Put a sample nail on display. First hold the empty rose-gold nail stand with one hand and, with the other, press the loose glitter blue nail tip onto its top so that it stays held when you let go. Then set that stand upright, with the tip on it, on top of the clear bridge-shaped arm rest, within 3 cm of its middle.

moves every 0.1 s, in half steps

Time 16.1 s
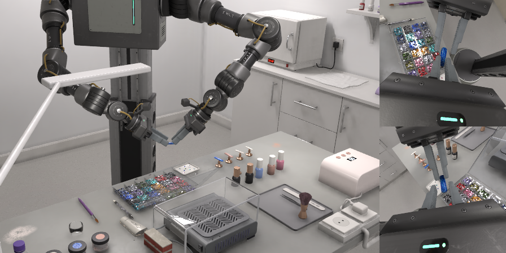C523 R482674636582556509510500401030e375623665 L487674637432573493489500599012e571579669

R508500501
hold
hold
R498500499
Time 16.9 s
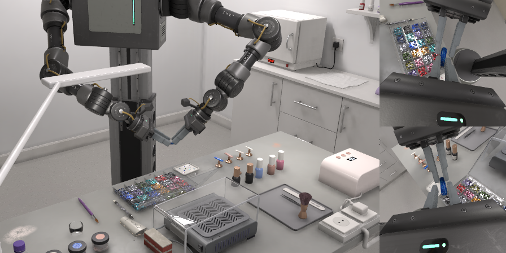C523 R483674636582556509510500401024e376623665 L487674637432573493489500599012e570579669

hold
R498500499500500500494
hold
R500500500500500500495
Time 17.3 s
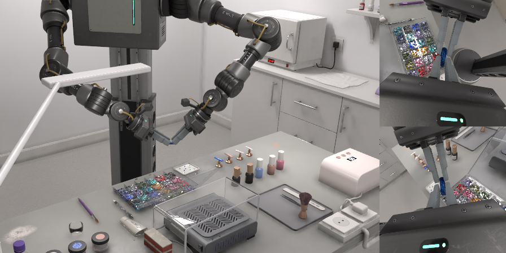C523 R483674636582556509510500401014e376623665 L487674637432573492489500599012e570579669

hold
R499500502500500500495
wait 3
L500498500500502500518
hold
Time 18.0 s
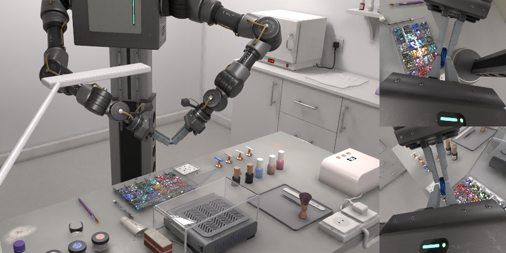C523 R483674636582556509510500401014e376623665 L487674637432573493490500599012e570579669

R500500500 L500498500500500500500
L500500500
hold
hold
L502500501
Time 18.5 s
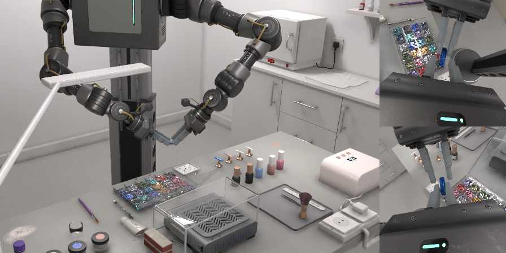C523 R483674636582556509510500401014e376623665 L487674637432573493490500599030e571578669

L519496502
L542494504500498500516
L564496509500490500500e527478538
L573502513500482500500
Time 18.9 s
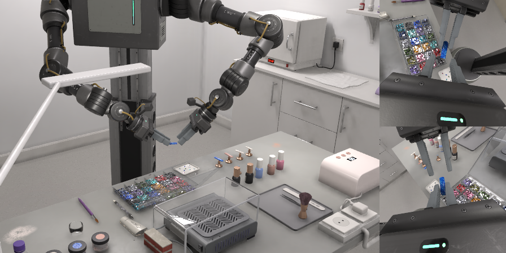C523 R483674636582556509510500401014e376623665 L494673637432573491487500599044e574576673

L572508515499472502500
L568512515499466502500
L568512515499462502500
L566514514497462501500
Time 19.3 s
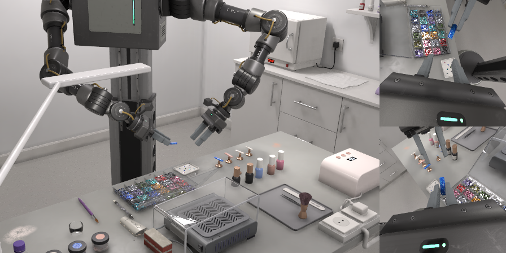C523 R483674636582556509510500401014e376623665 L506675640434572479470500595046e579574685

L568518515497462501500
L568520515499462502500
L569522513499462502500
L565522512499462502500
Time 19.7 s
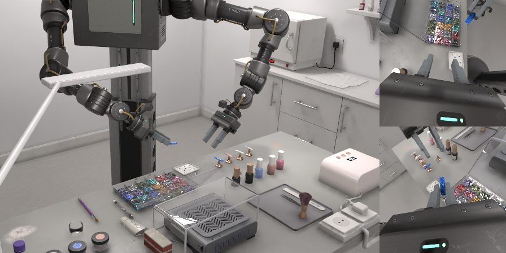C523 R483674636582556509510500401014e376623665 L521679643442571460443500582046e582573693

L565526512497462501500
L563528511497462501500
L562530513497462501500
L563530511499462502500
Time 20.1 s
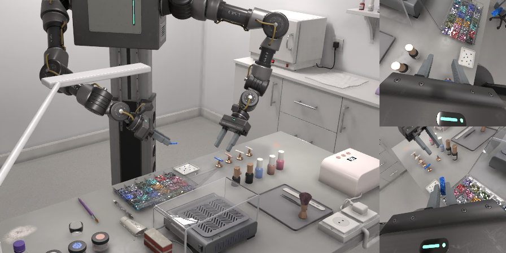C523 R483674636582556509510500401014e376623665 L534684645454570446424500565046e582576695

L561534510499462502500
L555536509499464502500
L547540508498472499500
L541542505498480499500
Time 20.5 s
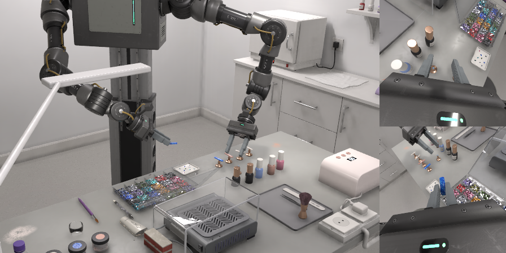C523 R483674636582556509510500401014e376623665 L546691647467570436411499546046e581582695

L530542502498486499500
L520534500500490500500
L509520500
hold
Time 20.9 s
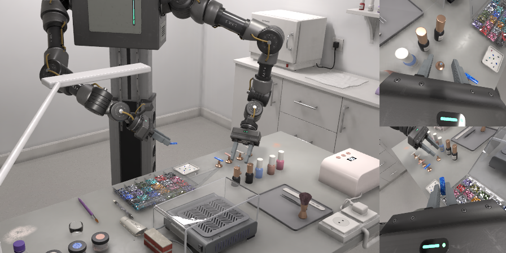C523 R483674636582556509510500401014e376623665 L550698648472569434408500539046e578588694

hold
L499500502
hold
L500508500
L498524499
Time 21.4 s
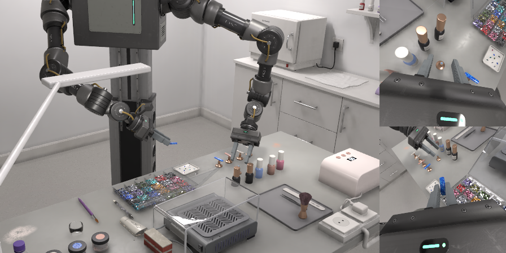C523 R483674636582556509510500401014e376623665 L550699648472570434408500539046e578589694

L499538497
L497544497
L497542497
L497532497
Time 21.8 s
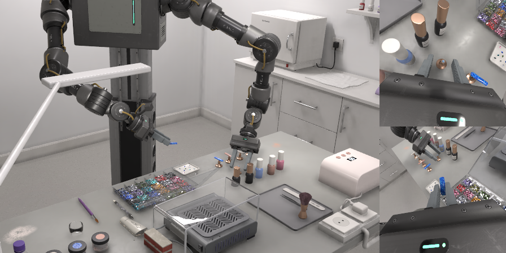C523 R483674636582556509510500401014e376623665 L550706647472570434408499539046e575597692

L501518498
hold
hold
hold
L500500500500500500494
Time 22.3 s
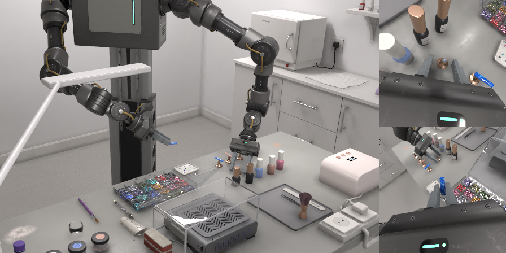C523 R483674636582556509510500401014e376623665 L550709647472570434408500539046e573599692

hold
hold
L497500501500500500494
hold
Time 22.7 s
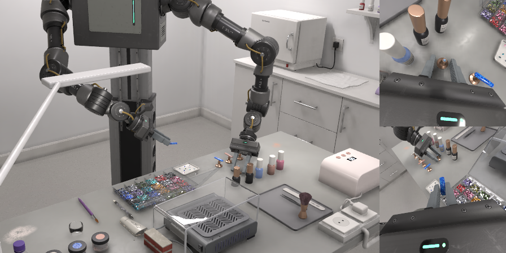C523 R483674636582556509510500401014e376623665 L550709647472570434408500539036e573599692

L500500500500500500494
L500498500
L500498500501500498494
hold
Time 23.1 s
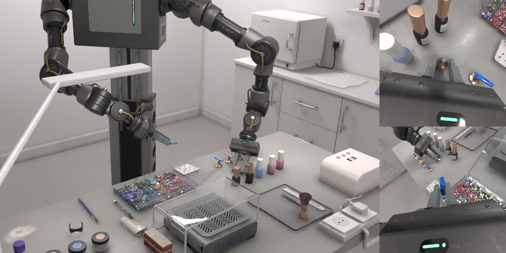C523 R483674636582556509510500401014e376623665 L550709647472570434408500539028e573599692

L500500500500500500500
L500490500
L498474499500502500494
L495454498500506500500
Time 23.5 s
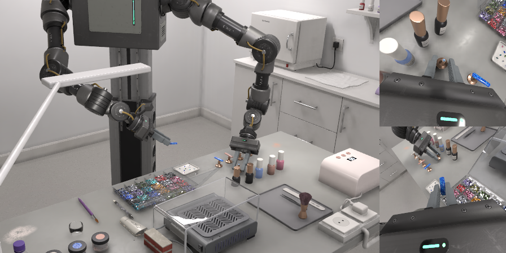C523 R483674636582556509510500401014e376623665 L550707647472570434408500539028e575597692

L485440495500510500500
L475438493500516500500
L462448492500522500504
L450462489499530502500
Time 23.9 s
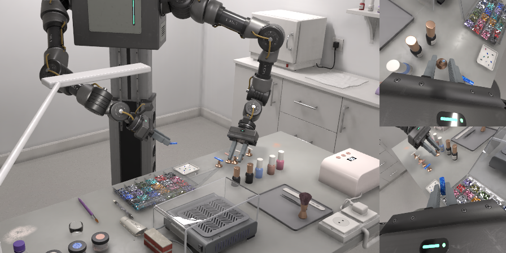C523 R483674636582556509510500401014e376623665 L544695645464570438414500550029e579586693

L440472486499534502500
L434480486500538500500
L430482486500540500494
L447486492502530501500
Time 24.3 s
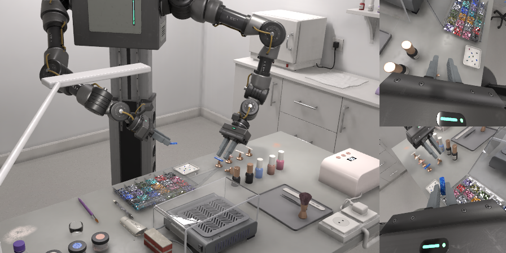C523 R483674636582556509510500401014e376623665 L531691642449569449429500571022e579582691

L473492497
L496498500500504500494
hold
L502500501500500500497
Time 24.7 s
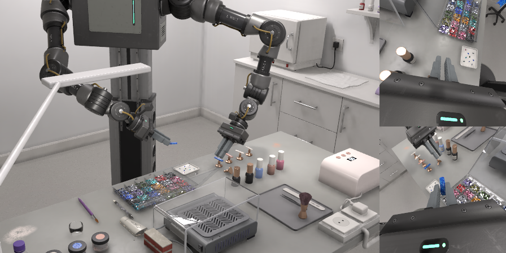C523 R483674636582556509510500401014e376623665 L530691642448570451432500573006e579582690

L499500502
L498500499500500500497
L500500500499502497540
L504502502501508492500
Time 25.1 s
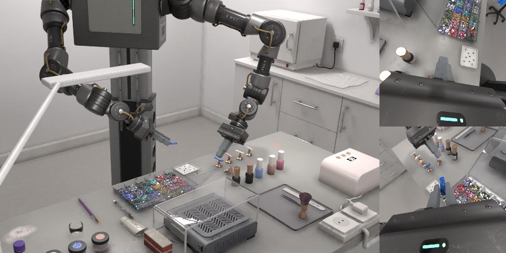C523 R483674636582556509510500401014e376623665 L530691642448570451432501574000e579582690

L505504504503514484500
L507506503504520477500
L507506503506522472500
L507506503507524470500
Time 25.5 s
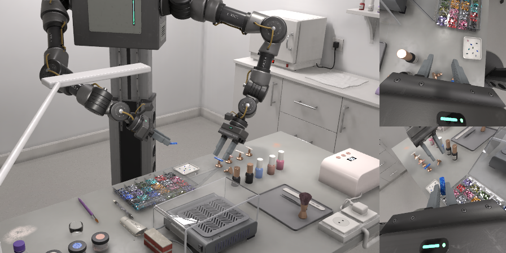C523 R483674636582556509510500401014e376623665 L531692643453578459442507581045e580579689

L506506505507524470500
L509508504507526470500
L511508505504526471500
L512508503505526469500
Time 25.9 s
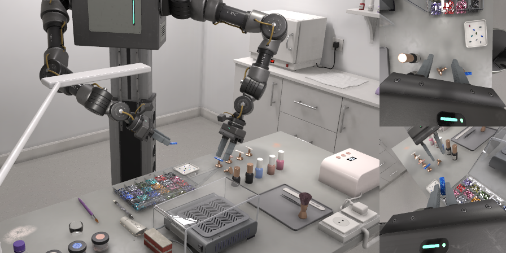C523 R483674636582556509510500401014e376623665 L533694644465589470461515591045e579577687

L511508505507524470500
L509508504507524470500
L509508504507524470500
L509508504505524469500
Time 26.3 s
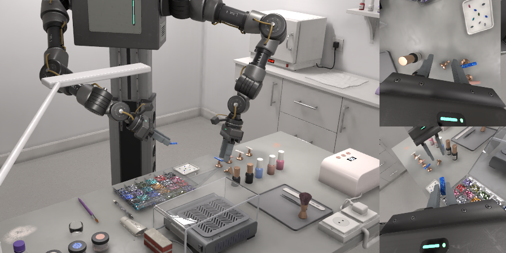C523 R483674636582556509510500401014e376623665 L535695645478595478478517596045e578577683

L509508504505524469500
L511508505507524470500
L511506505507524470500
L511506505507526470500e479506460
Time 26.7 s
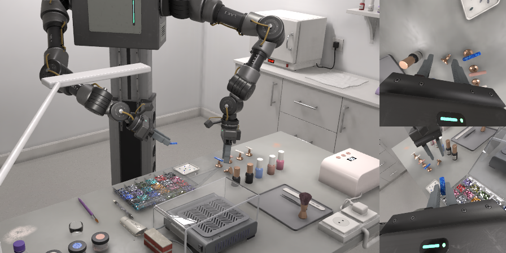C523 R483674636582556509510500401014e376623665 L538697646496599485500515599045e575578677

L511508505505526469500e476506456
L512508503504524471500
L511510505505524469500
L511512505507524470500
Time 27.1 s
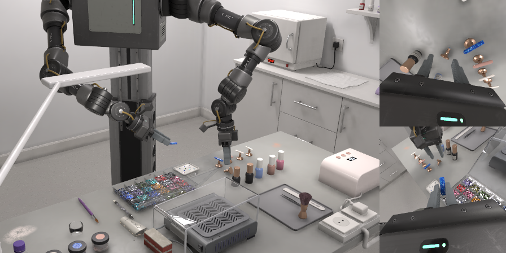C523 R483674636582556509510500401014e376623665 L540698646512598487517511598045e570580669

L509516504507524470500
L510520502506524472500
L509526504504520476500
L507534503503514484500
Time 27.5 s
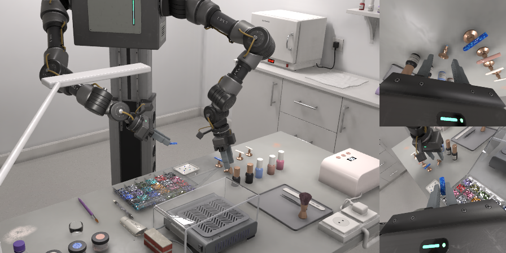C523 R483674636582556509510500401014e376623665 L542702647528595488534502594045e563586661

L503538503500508489500
L502534501
L500524500
L500510500500500500500
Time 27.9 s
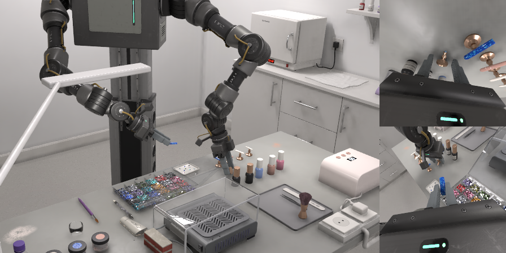C523 R483674636582556509510500401014e376623665 L542709647532594487537500593045e558591658

hold
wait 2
L500500500500500500495
hold
hold
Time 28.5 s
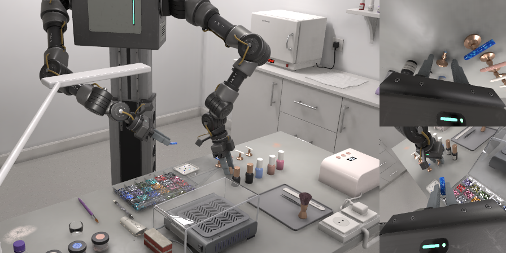C523 R483674636582556509510500401014e376623665 L542709647532594487537500593040e558591658

L499500502500500500495
hold
L500500500500500500495
hold
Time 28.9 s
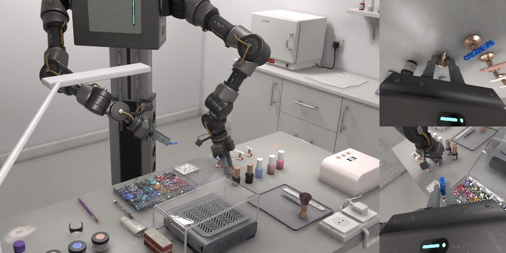C523 R483674636582556509510500401014e376623665 L542709647532594487537500593030e558591659

L500500500500500500495
hold
L500500500500500500495
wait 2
L500496500
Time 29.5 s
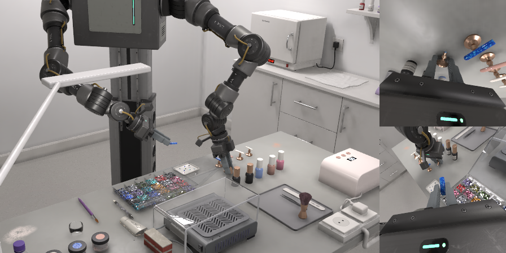C523 R483674636582556509510500401014e376623665 L542709647532594487537500593028e558591659

L498486499
L495476498500498504500
L489476495499492513500
L483478490497484521500
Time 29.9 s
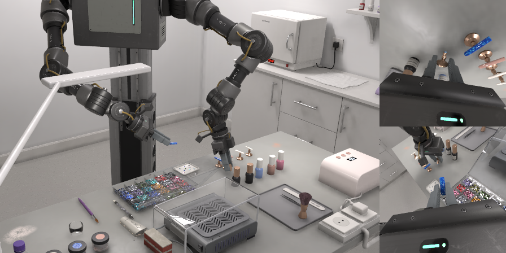C523 R483674636582556509510500401014e376623665 L541705647527595488534503594028e561588660

L476482489499480528500
L472482485499478532500
L472484485498476534500
L472486485496476533500
